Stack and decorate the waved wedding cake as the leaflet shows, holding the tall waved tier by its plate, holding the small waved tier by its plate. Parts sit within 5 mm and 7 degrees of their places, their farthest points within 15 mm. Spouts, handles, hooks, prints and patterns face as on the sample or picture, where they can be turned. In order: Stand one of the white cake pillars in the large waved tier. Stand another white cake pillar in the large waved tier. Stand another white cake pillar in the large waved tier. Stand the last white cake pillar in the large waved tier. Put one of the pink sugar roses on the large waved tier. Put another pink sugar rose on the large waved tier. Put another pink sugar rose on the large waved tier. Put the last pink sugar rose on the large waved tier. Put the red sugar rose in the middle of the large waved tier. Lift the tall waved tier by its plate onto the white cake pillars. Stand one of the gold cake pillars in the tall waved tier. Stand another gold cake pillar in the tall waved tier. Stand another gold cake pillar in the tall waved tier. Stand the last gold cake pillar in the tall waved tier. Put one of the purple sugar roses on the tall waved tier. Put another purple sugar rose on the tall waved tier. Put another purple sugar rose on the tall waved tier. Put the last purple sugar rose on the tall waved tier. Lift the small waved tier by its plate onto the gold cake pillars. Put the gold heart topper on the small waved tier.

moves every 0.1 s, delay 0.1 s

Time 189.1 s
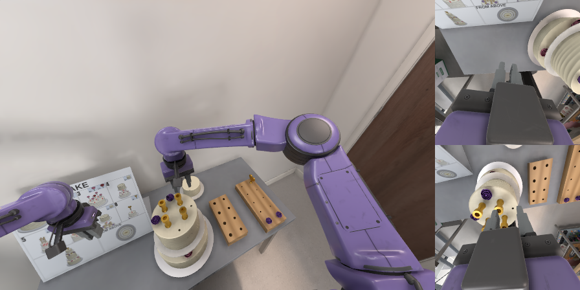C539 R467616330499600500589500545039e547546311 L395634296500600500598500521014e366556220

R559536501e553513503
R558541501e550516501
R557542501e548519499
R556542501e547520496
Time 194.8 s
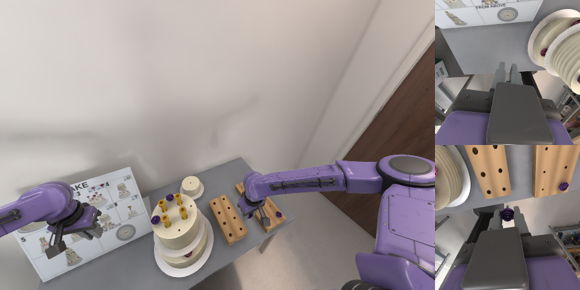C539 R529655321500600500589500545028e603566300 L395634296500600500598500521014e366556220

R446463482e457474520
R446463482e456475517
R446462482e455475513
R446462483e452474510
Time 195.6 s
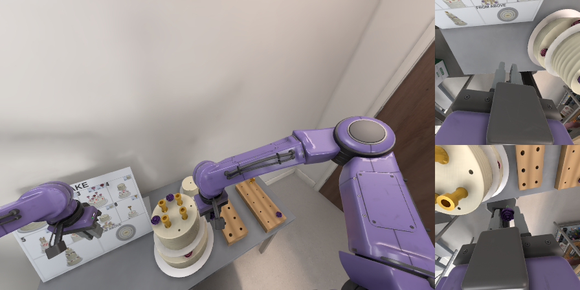C539 R490628308501600500589499545028e571547311 L395634296500600500598500521014e366556220

R441472480e446485496
R445482481e448493496
R451495484e453499496
R465507489e465505498
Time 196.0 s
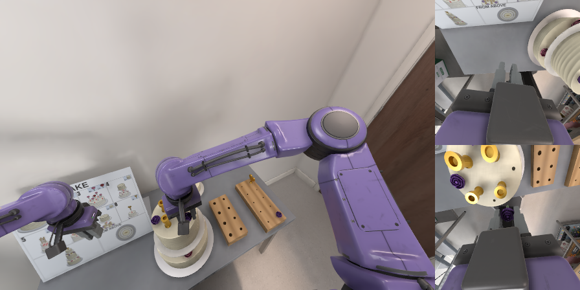C539 R470619302501600500589499545028e553541309 L395634296500600500598500521014e366556221

R480515494e479508501
R493515498
hold
hold
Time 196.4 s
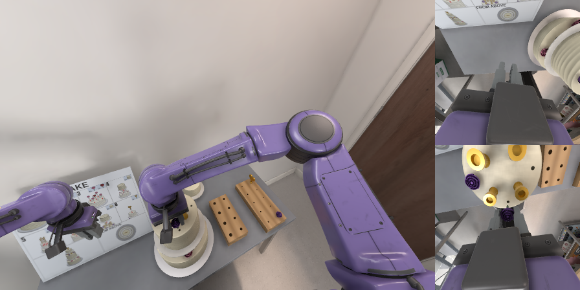C539 R463623300500600500589500545028e543543309 L395634296500600500598500521014e366556220

hold
hold
R500504500
R501508500
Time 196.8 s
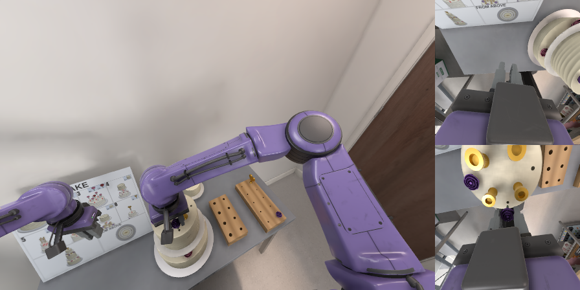C539 R463624300500600500589500545028e543543309 L395634296500600500598500521014e366556220

R501512500
R501514500
R500516500
R500516500
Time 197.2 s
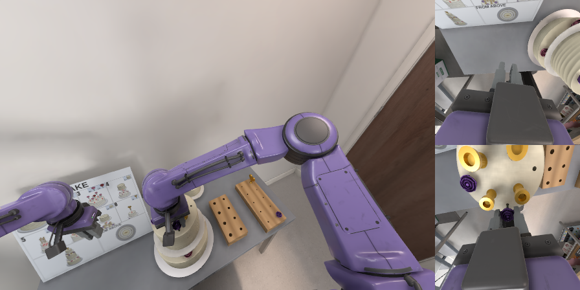C539 R463628300500600500589500545028e542545310 L395634296500600500598500521014e366556220

R500516500e497510504
R500516499
R500515499
R500512500
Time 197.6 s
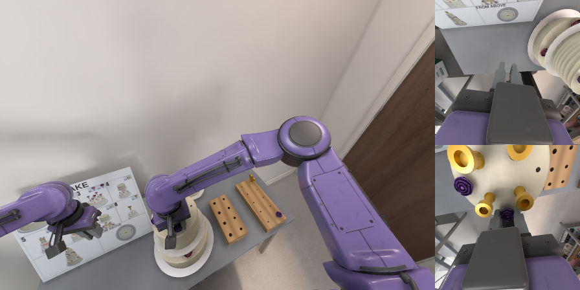C539 R463633300500600500589500545028e541547311 L395634296500600500598500521014e366556220

R500508500
hold
hold
R500501500500500500511
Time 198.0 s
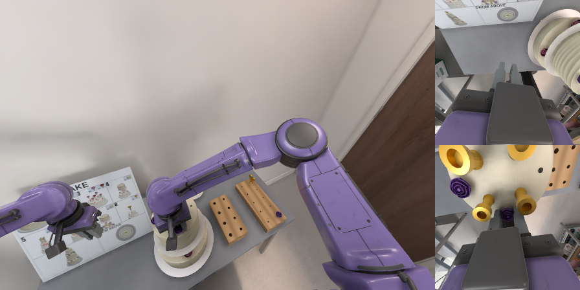C539 R463635300500600500589500545028e540549311 L395634296500600500598500521014e366556221

R500499500
hold
R500497500
R501493500
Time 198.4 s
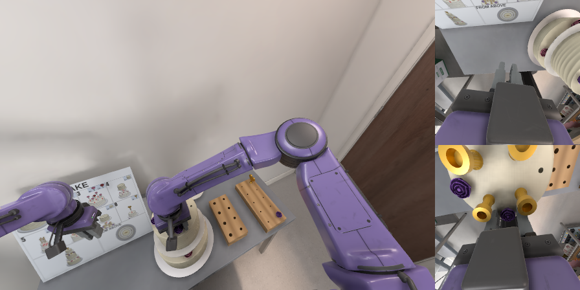C539 R463635300500600500589500545039e540549311 L395634296500600500598500521014e366556220

R501485500
R501471500e508487496
R503460501500499500500e512484495
R516468505500494500500e524490499
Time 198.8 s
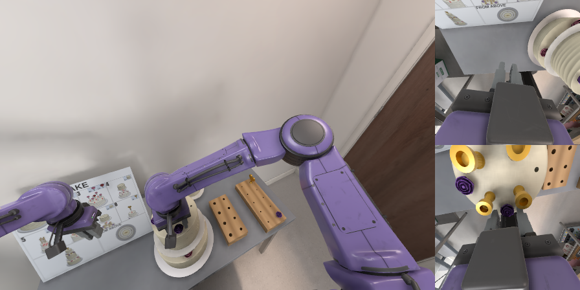C539 R464629300500600500589500545039e542546310 L395634296500600500598500521014e366556220

R532487510500487500503e535499504
R546510516500482500500e547513510
R553523519500479500500e552521511
R556531520500478500500e554526509
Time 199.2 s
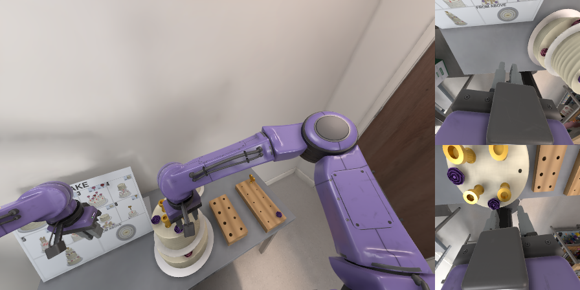C539 R474625304499600500582500558042e552545311 L395634296500600500598499521014e366556221

R557533519500478499500e555529505
R557533519500478499500
R556532519500478499500
R556532519500478499500e554529490
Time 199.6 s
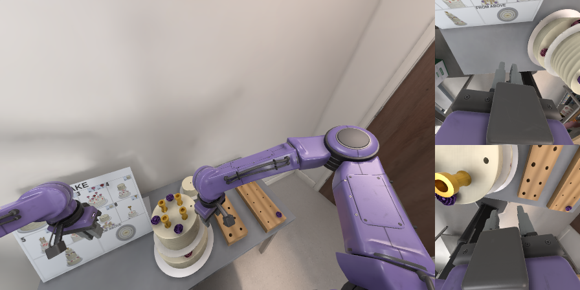C539 R493636310499600500564500577042e571555313 L395634296500600500598499521014e366556220

R556532519500478500500e554529485
R557533519500478500500e551531481
R557533519500478500500e548527477
R557533519501478499500e545525474
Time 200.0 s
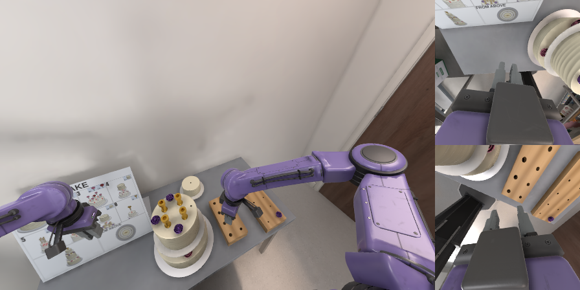C539 R512647317499600500542501591042e590564309 L395634296500600500598500521014e366556220

R556532519501478499500e540524472
R556532519501478499500
R556532520500478499500
R557533520500478500500
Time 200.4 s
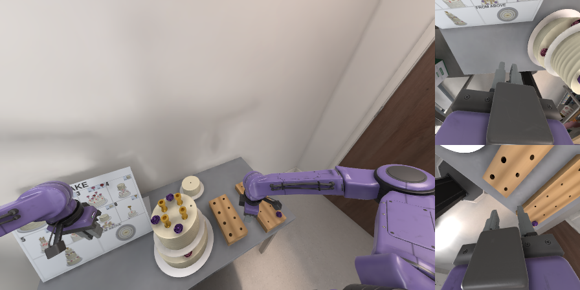C539 R532658323500600500517500599042e605573299 L395634296500600500598500521014e366556220

R557533520500478500500
R557533519501478500500
R556532519501478499500
R556532519501477499500
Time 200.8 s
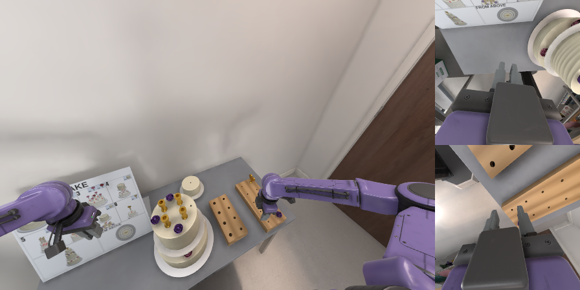C539 R551669330499600500491500600042e614577290 L395634296500600500598500521014e366556220

R555531520500478499500
R553530519500479500500
R549527517500481500500
R538521513501485500500
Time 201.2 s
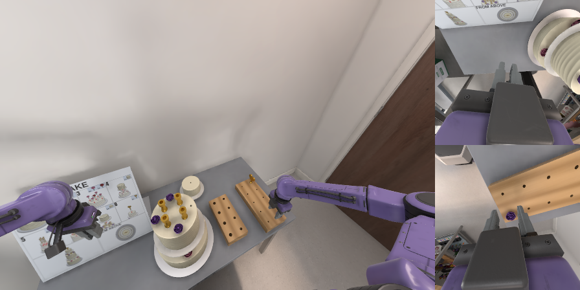C539 R569680337500600499466500594042e617580285 L395634296500600500598500521014e366556220

R526515509501489500500
R513508504
R505503502
hold
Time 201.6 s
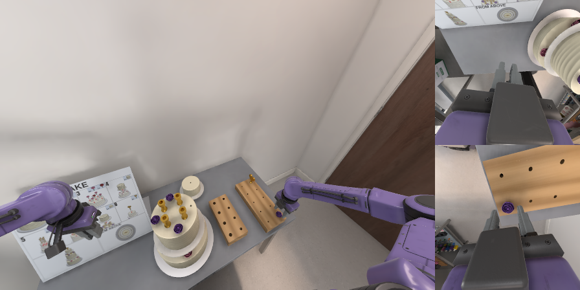C539 R578685340499600500455500589042e617581284 L395634296500600500598500521014e366556220

hold
R500505500
R500510500e496506505
R500517500e495506507
R500520500e494508508
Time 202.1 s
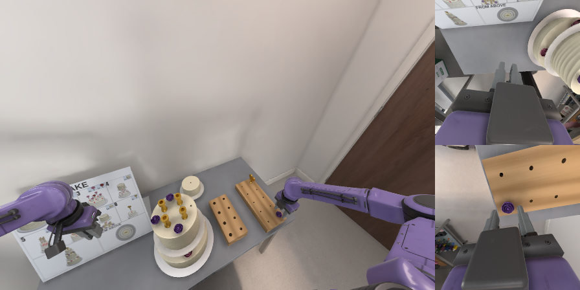C539 R578686340500600500455500589042e617581285 L395634296500600500598500521014e366556220

R500519501e494506508
R500515500e495507506
R500509500
hold
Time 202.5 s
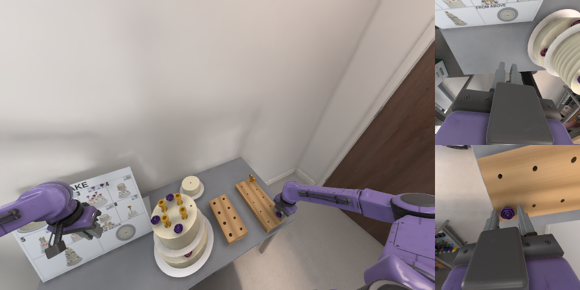C539 R578693340500600500455500589042e615584287 L395634296500600500598500521014e366556220

hold
hold
R500500500500500500484
hold
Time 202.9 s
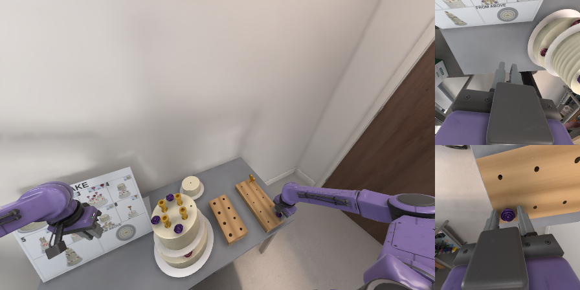C539 R578694340500600500455500589042e615585287 L395634296500600500598500521014e366556220

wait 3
R500500500500500500497
R500499500
R500493500
R500484500
R499469500
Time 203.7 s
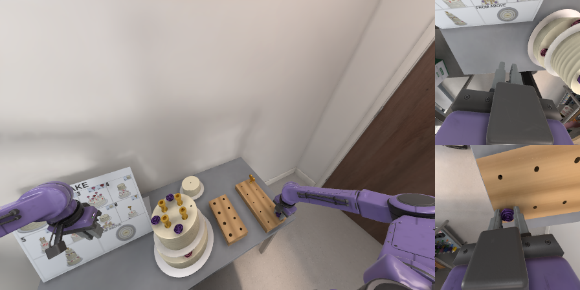C539 R578694340500600500455500589028e615584287 L395634296500600500598500521014e366556220

R495456499
R482451497
R465452494
R451458492
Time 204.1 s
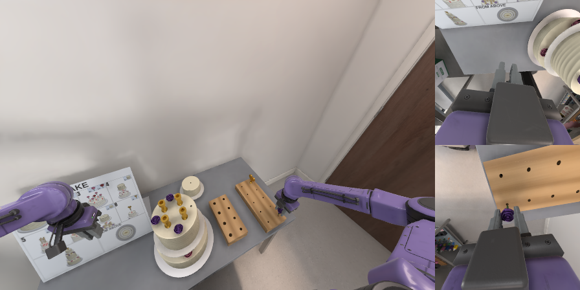C539 R576681340500600501455499589028e618581282 L395634296500600500598500521014e366556221

R443462491
R441465490
R440466490e483492525
R440466490e478491528
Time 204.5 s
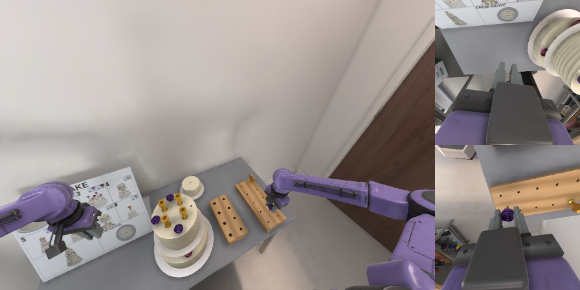C539 R559667337500600501455499589028e616577286 L395634296500600500598500521014e366556220

R440466490e476490529
R440466490
R441466490
R441466489
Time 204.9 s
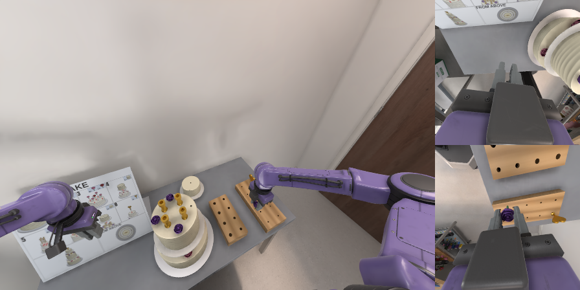C539 R538656334500600500455500589028e608574296 L395634296500600500598500521014e366556220

R441465490
R440466490e457480527
R440466490e453481525
R440466490e453479521
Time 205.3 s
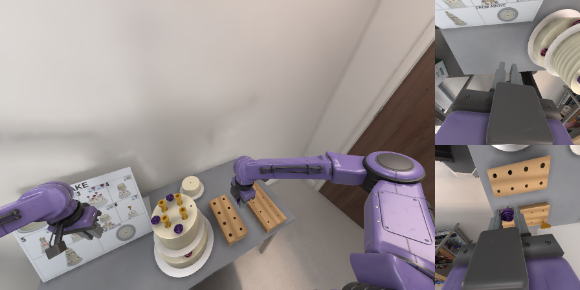C539 R518644330500600500455500589028e595566306 L395634296500600500598500521014e366556220

R440465490e450478518
R441466490e449478514
R441466490e448479510
R441466490e446479506
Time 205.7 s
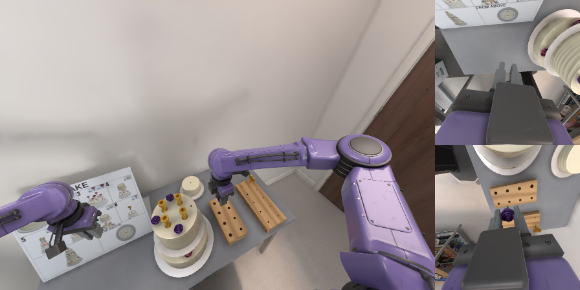C539 R498632327500600500455500589028e578559313 L395634296500600500598500521014e366556220

R441467490e446482503
R447477490e450488501
R455488492e458496501
R471503495
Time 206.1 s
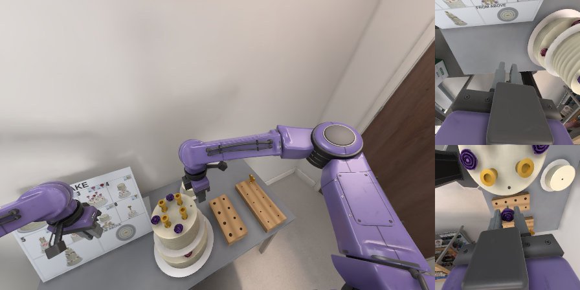C539 R480622324500600500455500589028e560552314 L395634296500600500598500521014e366556220

R486511498
R497512500
hold
hold
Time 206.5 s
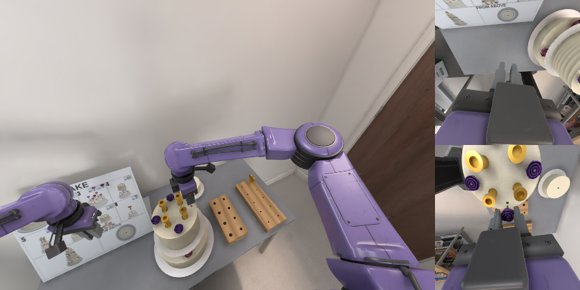C539 R471623322500600500455500589028e553554315 L395634296500600500598500521014e366556220

hold
hold
R500504499
R501508499
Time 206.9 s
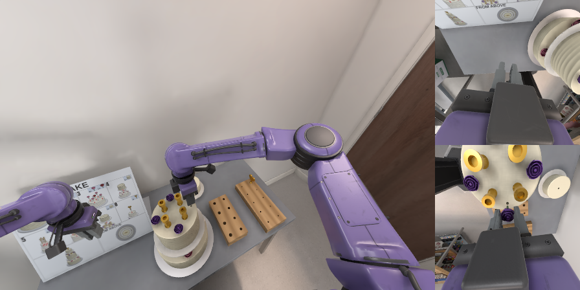C539 R470624322500600500455500589028e553554315 L395634296500600500598500521014e366556221

R501512499
R500514500
R500515500
R500516500
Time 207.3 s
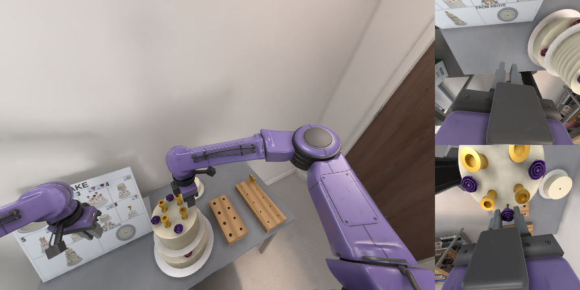C539 R470627322500600500455500589028e553555315 L395634296500600500598500521014e366556220

R500516500
R500516499e498511503
R500514499
R501512499
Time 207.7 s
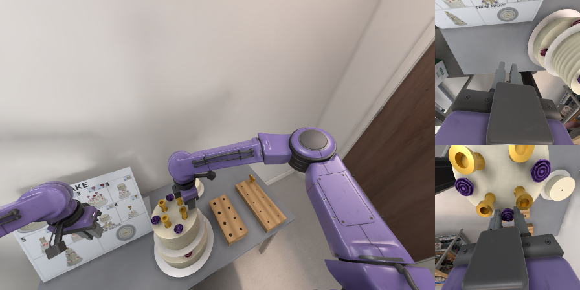C539 R470632322500600500455500589028e552558316 L395634296500600500598500521014e366556220

hold
hold
R500502500
hold
hold
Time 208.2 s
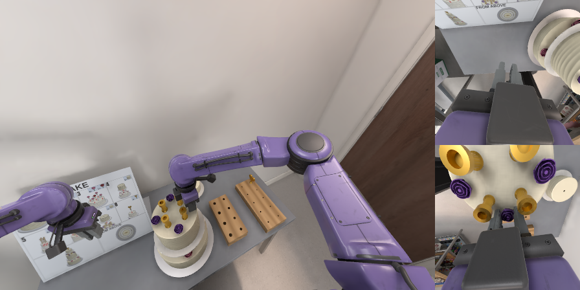C539 R471635322500600500455500589028e552560317 L395634296500600500598500521014e366556221

R500501500500500499511
R500500500
hold
R500498500
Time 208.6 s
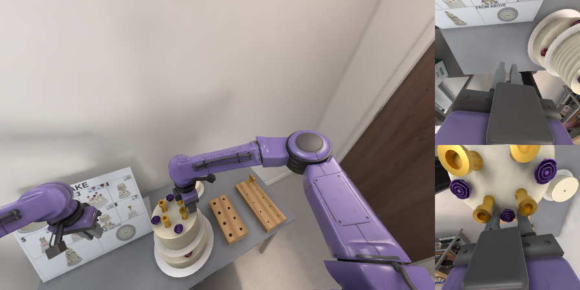C539 R471636322500600500455500589039e552560316 L395634296500600500598500521014e366556220

R500494500
R500487500
R500475500
R500463500e505483495
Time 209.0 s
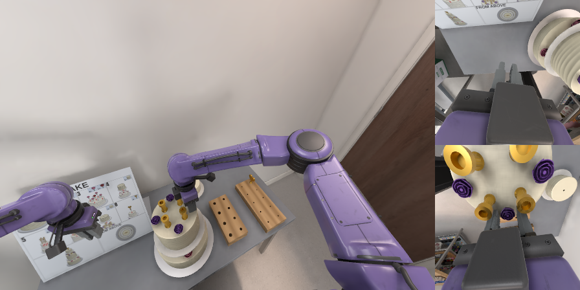C539 R470633322500600500455500589039e551559316 L395634296500600500598500521014e366556220

R500451499e506478493
R500444499e505475491
R500444500e503473490
R500449500e502476490
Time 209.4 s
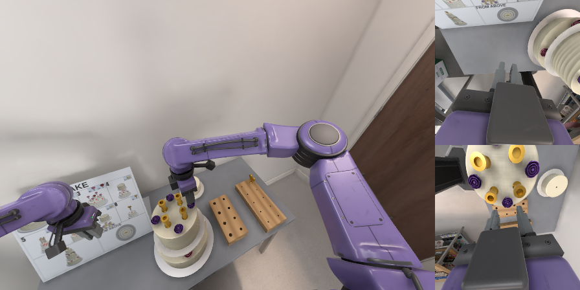C539 R470616322500600500455500589039e553551314 L395634296500600500598500521014e366556220

R500461500
R500474500
R500487500
R500495500
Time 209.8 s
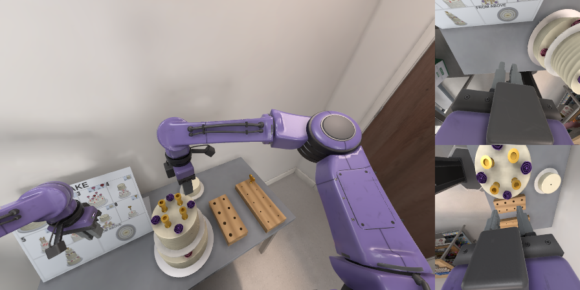C539 R470604322500600500455500589039e554544311 L395634296500600500598500521014e366556221

hold
hold
B501500501
B507500506
B520500515
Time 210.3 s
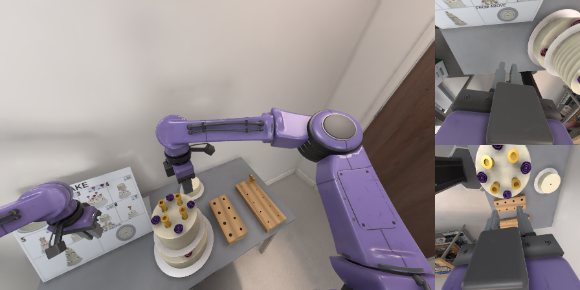C539 R470603322500600500455500589039e553544311 L395634296500600500598500521014e366556221

B534501526
L498502504 B547501536
R497503506499500500500 B556502543
L498502502 B563503547
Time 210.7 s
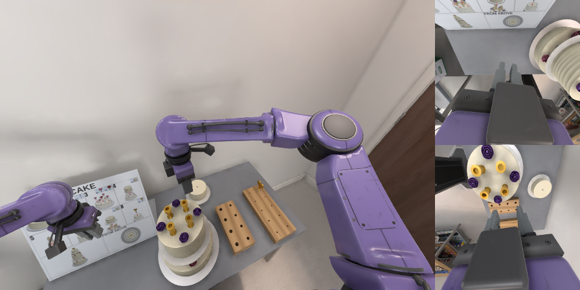C539 R470603322500600501455499589039e553544312 L395634296500600501598500521014e365556221

B564503550
B562503546
B556502542
B547502535
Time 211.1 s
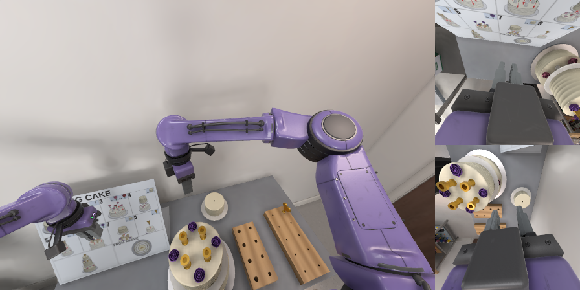C539 R470603322500600500455500589039e553544310 L395634295500600500598500521014e366556220

B535501527
B521501516
R502497496 L502498497
hold
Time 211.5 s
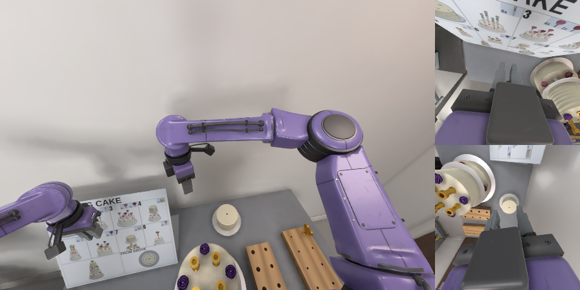C539 R471604321500600500455501589039e554544309 L395635295501600500598499521014e366556218

R503498496
hold
hold
hold
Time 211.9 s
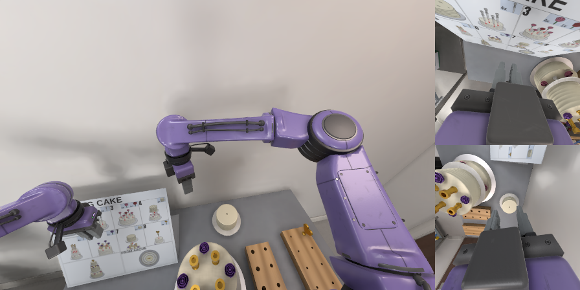C539 R470603322500600500455500589039e553544312 L395634296500600501598500521014e365556221

hold
R501499499
hold
hold
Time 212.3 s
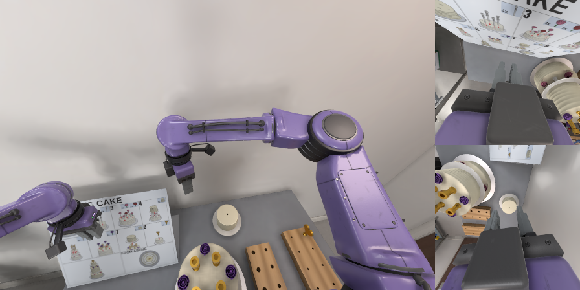C539 R471603322500600500455500589039e554544311 L395634296500600500598500521014e366556220

hold
R501506502500502500491
R503514504500504500500
R507528508500508500500
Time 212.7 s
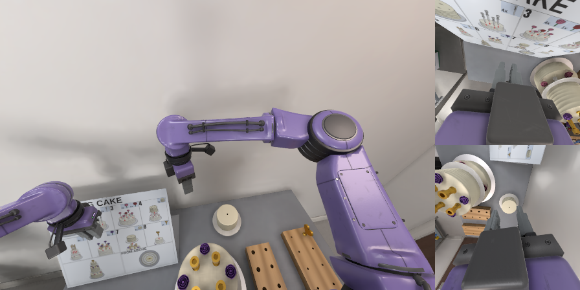C539 R470603322500600500455500589039e554544311 L395634296500600500598500521014e366556220

R509541512500512500500e506517508
R512553516500516500500e506523510
R513560518500518500500e506526510
R513563519500518500500e505526509
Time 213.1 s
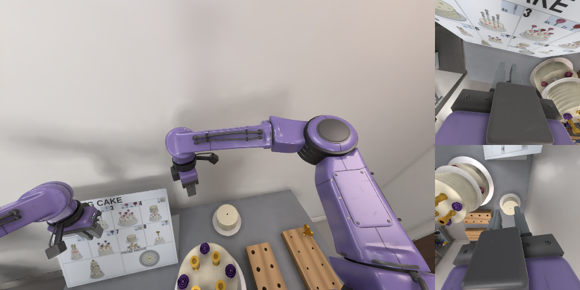C539 R473616326500600500467500594030e555549313 L395634296500600500598500521014e366556221

R514563519500519500500e504528509
R514563519500519500500e502528508
R514563519501519500500e502529507
R514564519501519500500e500531506
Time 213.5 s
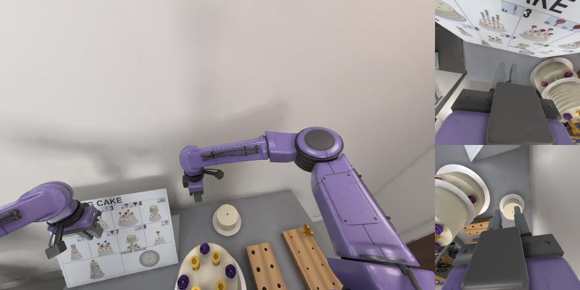C539 R477634331500600499485501599030e556558316 L395634296500600500598500521014e366556220

R513564519501518500500e498532505
R513564519500519500500e496533504
R513562519500518501500e495533503
R513559518501518501500e495532502
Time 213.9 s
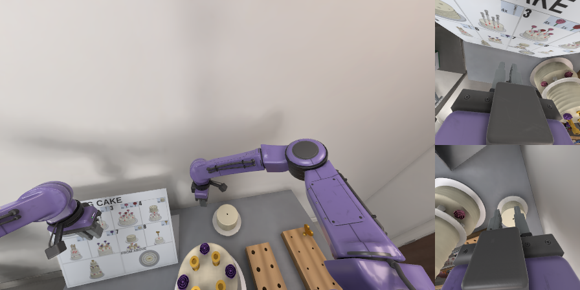C539 R482656338501600500508500600030e555569318 L395634296500600500598500521014e366556220

R512554516501516500500e494532500
R509542512501513500500
R506528509501509500500
R504515505
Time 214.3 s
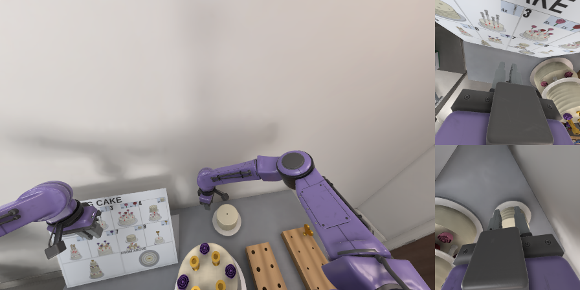C539 R486676344500600500528500596030e553580318 L395634296500600500598500521014e366556220

hold
R500501500
hold
hold
